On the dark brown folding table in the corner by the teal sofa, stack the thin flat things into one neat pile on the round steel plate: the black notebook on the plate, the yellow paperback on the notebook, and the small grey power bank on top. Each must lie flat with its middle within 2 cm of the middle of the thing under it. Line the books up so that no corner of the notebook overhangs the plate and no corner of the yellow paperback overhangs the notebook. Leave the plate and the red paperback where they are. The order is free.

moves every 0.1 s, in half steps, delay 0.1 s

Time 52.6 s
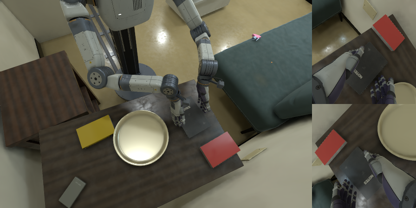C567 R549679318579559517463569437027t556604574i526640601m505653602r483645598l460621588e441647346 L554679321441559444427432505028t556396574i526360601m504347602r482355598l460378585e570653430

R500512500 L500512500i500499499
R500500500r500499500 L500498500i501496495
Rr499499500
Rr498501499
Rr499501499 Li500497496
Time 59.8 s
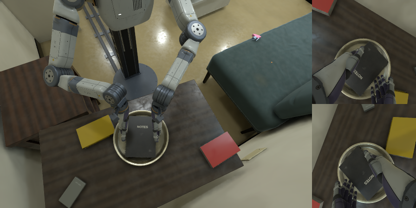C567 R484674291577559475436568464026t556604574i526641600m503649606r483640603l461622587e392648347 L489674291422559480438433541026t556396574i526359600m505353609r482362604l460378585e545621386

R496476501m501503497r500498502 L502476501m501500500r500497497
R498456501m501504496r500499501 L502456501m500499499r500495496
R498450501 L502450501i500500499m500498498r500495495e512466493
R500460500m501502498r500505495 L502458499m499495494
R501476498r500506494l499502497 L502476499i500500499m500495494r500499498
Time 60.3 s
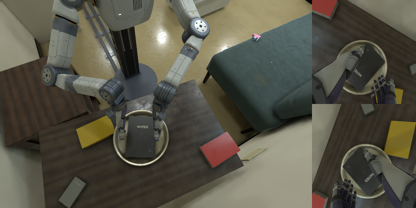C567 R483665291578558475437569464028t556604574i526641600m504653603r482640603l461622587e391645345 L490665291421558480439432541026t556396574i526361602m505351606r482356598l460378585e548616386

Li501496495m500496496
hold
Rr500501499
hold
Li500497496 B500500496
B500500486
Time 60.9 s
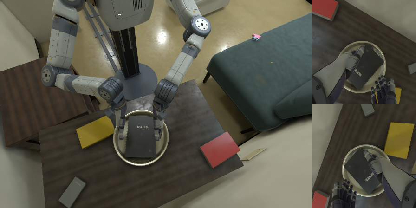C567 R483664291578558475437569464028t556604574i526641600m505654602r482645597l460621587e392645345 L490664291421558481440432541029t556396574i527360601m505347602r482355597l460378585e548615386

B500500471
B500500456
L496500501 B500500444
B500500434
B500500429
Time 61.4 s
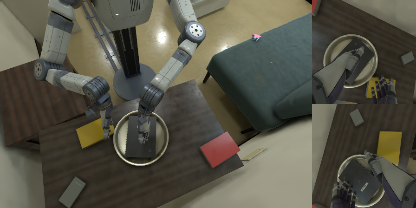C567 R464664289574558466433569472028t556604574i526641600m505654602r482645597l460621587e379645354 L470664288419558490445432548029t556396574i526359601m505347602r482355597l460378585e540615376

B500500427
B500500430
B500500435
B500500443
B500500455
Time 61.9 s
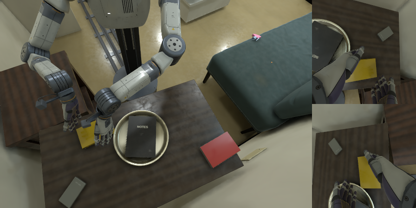C567 R421664293563558448428569490028t556604574i526641600m505654602r482645597l460621587e356645378 L427664291420558512459432561029t556396574i526359601m505347602r482355597l460378585e517615357

B500500469
R502500501 B500500485
hold
hold
hold
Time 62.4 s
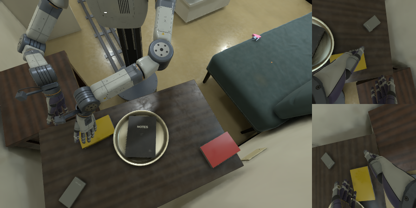C567 R406664298557558442428569497028t556604574i526641600m505654602r482645597l460621587e349645388 L411664295421558520465432564029t556396574i526359601m505347602r482355597l460378585e507615352

hold
hold
R506500500498504501500 L504500501498504501500
R515500498497508503500 L510502501495510503500
R530504499493514508500 L520502502491518503500
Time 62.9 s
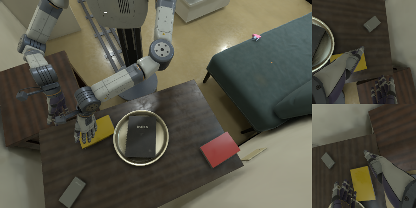C567 R406664298557558441427569497028t556604574i526641600m505654602r482645597l460621587e350645388 L412664295421558520466432565029t556396574i526359601m505347602r482355597l460378585e508616352

R540504498490520512500 L527504502488524505500
R549506498488524513500e557530478 L530504505487528509500
R549504496488526513500e573540478 L532506504486530510500
R551506497488526513500e582544483 L532504504486532512500
R551506497487526515500e588540485 L532506505486534512500
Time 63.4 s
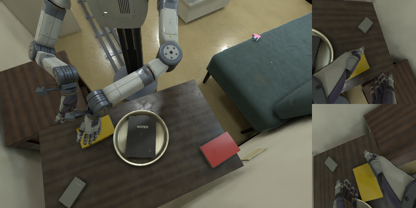C567 R415665297540557428421562505028t556604574i526641600m505654602r482645597l460621587e362651383 L418665296423556530485438577029t556396574i526359601m505347602r482355597l460378585e517619353

R551506497487526515500e589536487 L532504505488532513500
R549506496487526515500e589530489 L530506505490532514500
R549510498487524515500e586526493 L530508503491532516500
R545514497488522513500e576518498 L528512504491532516500
R532524497493516510500e563518507 L524522503494526513500
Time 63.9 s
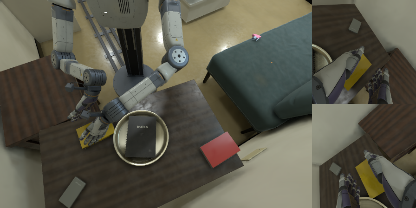C567 R427667296515552416416552517028t556604574i526641600m505654602r482645597l460621587e385660380 L426666298428551546516447583029t556396574i526359600m505347602r482355597l460378585e524626355

R521532498496510507500e547520516 L516530501495518509500
R508532500e528520519 L506534502
R502524501e512514514 L500526500
R500512500 L499516502500500500500
hold
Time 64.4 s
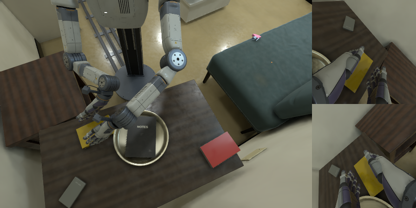C567 R432673295506549413415548522028t556604574i526641600m505654602r482645597l460621587e395664383 L430673299431548554531451582029t556396574i526359600m505347602r482355597l460378585e523632357

hold
hold
hold
R497504495 L499504496
R498508491 L498508491
R497518489 L497518489
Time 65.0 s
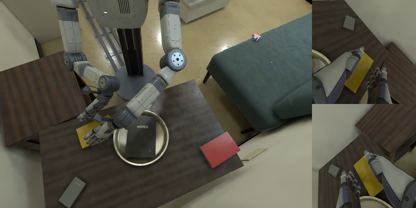C567 R432674295506549413415549521028t556604574i526641600m505654602r482645597l460621587e395664383 L430674299431548554531451582029t556396574i526359600m505347602r482355597l460378585e522632358

R499526489e512508510 L497526491
R501530490e515510513 L494528498
R503524489e517506507 L494524506500500500500
R507514483 L491516516
R511506478m500501499l500501499 L490506520
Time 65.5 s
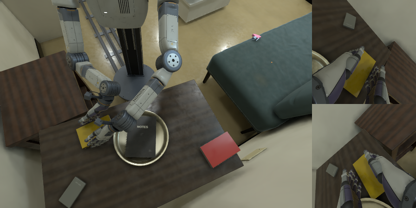C567 R432680292506549413415549522028t556604574i526641600m505654602r482645597l460621587e398666385 L429679298431548555531451582029t556396574i526359600m505347602r482355597l460378585e518634358

R511502478498500499500l499500499 L490502518m499500500
R510500480m499499501l500497503 L490502518m500502503
R503498484l500497503 L487500517m500504505
R498498487r501497504l499496504 L481498515m501506507r501502503
R491494489m500497504l499496504 L475496513
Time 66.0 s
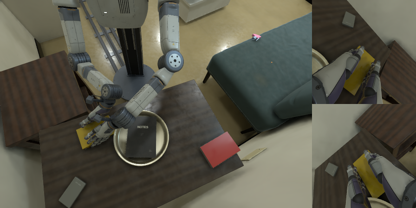C567 R433681289504551414415547523030t556604574i526641600m504657598r482647595l460625583e401664383 L428680300431550553529453583031t556396574i526359600m504342596r481352593l459374581e521635359

R486488492m500496505r501496504l500495504 L471490514m501508509r502504505
R486474492m500494506r502497503l501495504 L473476515m501506508r502505506
R494458492m501494506r502497503l501497501 L481460515m501507508r502505507l502506508
R505442491492496498500m501494506r503497504l502496503 L491448516m501508509r502506507l502507508
R516438490492492498500m501495506l502498501 L500444515505498504500m501509510r502507508l501506507e526478491
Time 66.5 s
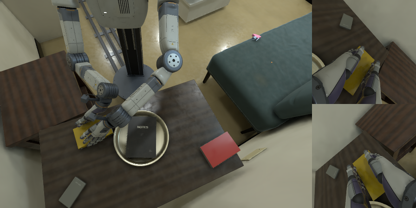C567 R429677289504551414415547524029t556604574i526641600m503656598r481646596l458624584e399664383 L424676300431550552529453583031t556396574i526359600m504342597r482352593l459374581e519633358

R534448491492484498500m501492509l502498501 L513454512505490504500r502507508l501506507
R553464491494474498500r503494507l502498502 L528468511505482504500m500508509
R571480494494466500500m501491510l502497503e504496493 L545486511505476504500m500508509r502507508l502506507
R581488493492462500500m501491511r503493508l502497504e502496494 L553492510503472505500m501509509
R585494495492460498500m501490511r503493508l501497505e503498497 L555498511502470507500m501509510
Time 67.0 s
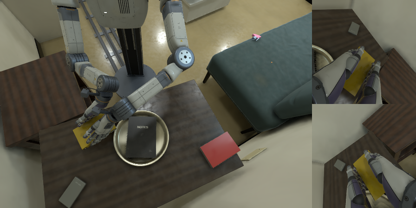C567 R438667289515550415412547512030t556604574i526641600m504656598r482647594l460625581e400662380 L432666299424550541517453587030t556396574i526359600m504345599r482354596l460377585e533629358

R585492495494460498500m501492509r503492509l501496505e507498498 L553498510504468507500m501509510
R585492496494460498500m501490511l501496505e507498498 L552500509504470507500m501509510
R587494497493458496500r502492509l501496505e505496497 L550498509502470507500m500510510r503506507
R586494499493458496500m500490511l501496505e503496497 L550498509502470507500m500510510
R586494499495458496500m500489511r502492508e506496494 L548498506502470507500r503506506
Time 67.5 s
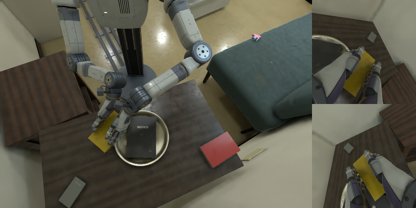C567 R457666290540550423412545484029t556604574i526641600m505655600r483646596l460624583e401661379 L449666297414550515489456589029t556396574i527359600m505346601r482355597l460378586e552628365

R586494499495458496500m500489511l501496505e507494492 L547498504502470507500m500510510r503505505
R586494499495458494500m500489511r502492508l500498503e507492492 L547498504502470509500
R586492499494458494500l500497503e507490492 L546496501502470509500i500500499m500510510r503506506
R585492501494456494500m500489511l501496504e507490490 L546498501500470508500
R585494503495458494500e510488488 L544498499500470508500i500500499
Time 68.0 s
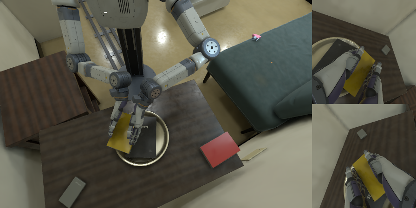C567 R476666291561549438421544457028t556604574i526641600m504654601r482645597l460623584e403659377 L466666295414549486462457582029t556396574i526359600m505346601r482355598l460378586e563631374

R581496502495460494500l501496505e512488487 L540500498500472508500i500496495m500510510r503505505l502504504
R570502503496464493500i500500499m501489511 L530506497500478508500
R556510502498472493500 L515512500500486508500m500510510
R541510504498482493500m501489512l501497504 L499514502
R528508504i501504495r503494507 L487512502500502508500
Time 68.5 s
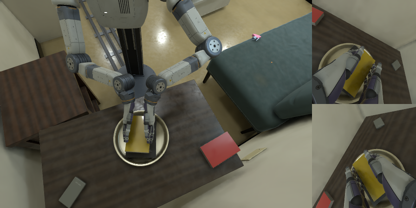C567 R490668291575548456435543437027t556604574i526640602m504654601r482644598l460622585e405657374 L480667292421548463442458569029t556396574i526360601m505347602r482356598l460378585e567635380

R521504506
Rm500490510l501498503 L478500504m499510511
Rr503495506l502497504
Rr503493506l502496505
Rr503492507l502494506 Lm499509510
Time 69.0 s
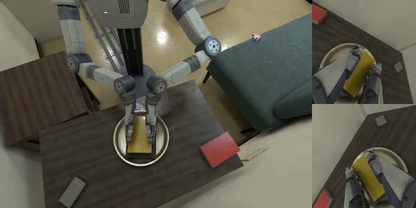C567 R492670292576548457437543436028t556604574i527641601m504654602r482645598l460623585e406657375 L481669292421548461440458568029t556396574i526359601m505346602r482355597l460378585e567636381

Rm500494505 Lm499508507l502504505
Rm500495505r503494506 Lm499507507r504506507
Rm500496504l501498502 L480498504m499506505l502505506
R520496504498498493500m500495505l501498502 L482500505500510506500
R520500504498500493500m500494505 L484504506500512506500m498504503l501506506
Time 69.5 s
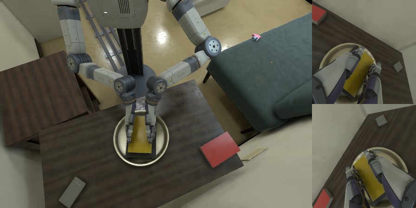C567 R492670292576548457437543435026t556604574i527641601m505649607r482645597l460623585e406657375 L481669292421548462441458569026t556396574i526359601m505351608r482354596l461376584e567636381

R522504504498502493500m500494505r504493507l501496504 L484506506500512508500m498502502r503506507l501505506
R520506504m500495504 L481508507500510508500m498502501
R520508504m500497503r504493508 L482508505m498501500
R518506503500496494500m499498502 L482506505m498501499r504505505l501504504
R518504503m498499501l500496505 L480506504500506506500m498501499l501505505
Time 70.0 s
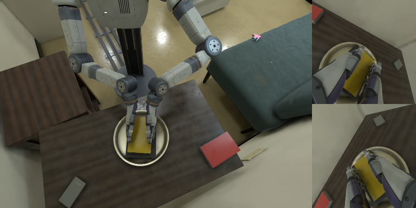C567 R492672292575548454434542437026t556604574i527641601m506650605r483646596l460624583e408658376 L482672293420548465444458571026t556396574i526359601m505352608r482355597l460377585e568636382

Rm498499501r503492509 L480504502m497500497l501504505
R516502503m497500500r502491509 Lm497499496r503507507l501505505
Rm497500500l500494507 Lm497498496l501505505
Rm496501499r502491510 Lm497498495
Rm496501498r502490510l500493507 Lm497497495l501506506
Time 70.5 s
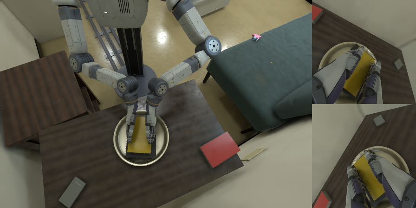C567 R493672292574548454434542437026t556604574i527641601m506651605r483646596l461625583e408658376 L481672293420548465444458572027t556396574i526359601m505350604r483354596l460377584e568636382

Rm496502498 Lm497496495
R514502502r502490510l500493507 Lm497494494r503508509
R513502504m496503497r502490510l500493507 L487500502m497499500r503509509
R510502503m495503496r502490511 L489500503l501506507
R507502504l500493508 L491500502m502501503r502509509l501506507
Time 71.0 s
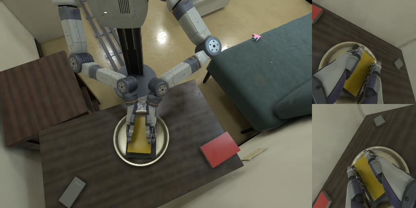C567 R492672292574548454434541437026t556604574i527641600m506651605r483646596l460623584e407658376 L481672293419548466444458572029t556396574i526359601m502345598r483355597l461377585e568636382

R503502503m495504495l500493508 L493500502m503501503
R503502503 L496500501r502508509
R501502502r501491508 L496500501l500505505
R501502502m502500501r500493506l499494505 L498500501r501507507
R501502504m503499502l499497503e487502500 L498502499l500505504
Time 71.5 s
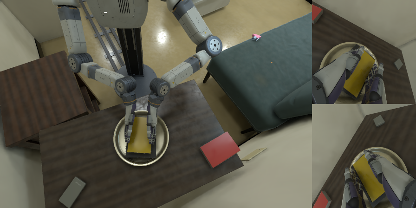C567 R491672292575548454435542437028t556604574i527641600m501654600r484642601l461620588e406659377 L483672293419548466445458572029t556396574i526359600m505346602r484357600l461379588e569636382

R499500504m503499502l499498501 L500502500
R497500503m502499501r499495504l498499500 L502500501r500504504l499501500
R495500503r498497503l499500499 L504500501l499500500
R495496503502496499500r498499501 L504496499l498499499
R494488500503492503500r498500500l500503497 L504490499r499502502l499497497e507486498
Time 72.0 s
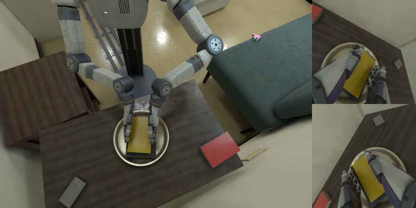C567 R489672292576547455436543436028t556604574i527641600m504653602r484639603l460618590e403659377 L484672293418547467446457572029t556396574i526359600m505347602r484360603l461382590e570636383

R495470496505484510500l501504497 L502478499l500496496
R497456497508478515500r499503497 L502468501r499500500
R495450496511472520500r500505495l500502498 L502460501r500499499l500498498
R489454497511470524500r500505495 L504458501r500495494
R474464496509468526500 L508462507r500494494
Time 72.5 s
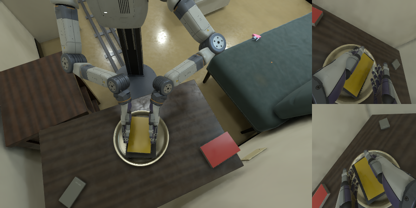C567 R488665293577556469442541430028t556604574i527641600m504653602r482642601l460622586e401653370 L485666293417546467447456572029t556396574i526359600m505347602r483361604l460378586e572632383

R461478499509468526500e463456470 L514472515
R449488501509470526500e457460476 L523478520
R446492500506470527500e458462481 L528482525
R446494500506470527500 L533488529
R448494501506470527500 L533490529r500500499
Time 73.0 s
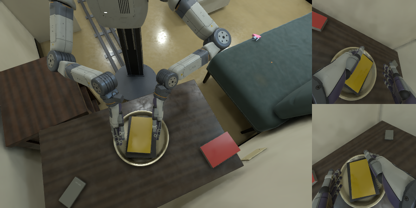C567 R478660293567574494454534418028t556604574i527641600m504653602r482645598l460623585e392642363 L489659297417546467447456572029t556396574i526359600m505347602r483355598l460377585e577628386

R447496503504470528500 L533490529
R447496503504470528500 L533488529r500500499
R447494503502472528500 L532488531
R447494503502472528500 L533488529
R449496503500474527500 L533488529r500500501
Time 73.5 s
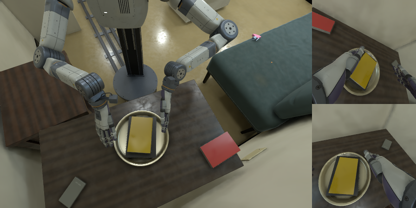C567 R463659294546588511469527409028t556604574i527641600m504653602r482645598l460623585e385634360 L498656305417546467447456572029t556396574i526359600m505347602r483355597l460377585e585624395

R449496503500474529500 L533488529
R449496503500474529500 L533490529
R449496503498474529500 L533490529
R448496505496474528500e469474499 L533488529
R448496505496474528500e466474500 L533488529e523464540
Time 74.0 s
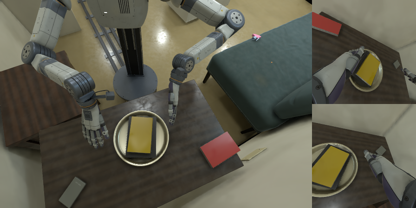C567 R447659295515597518487520403028t556604574i527641600m504653602r482645598l460623585e376626359 L507653313417546467447456572029t556396574i526359600m505347602r483355598l460377585e592616406

R448496505496476528500 L531488530
R448498505494476527500 L533488529
R448498507491476529500 L533490529
R450498508492476527500 L533488529
R448498507492476527500 L533488529
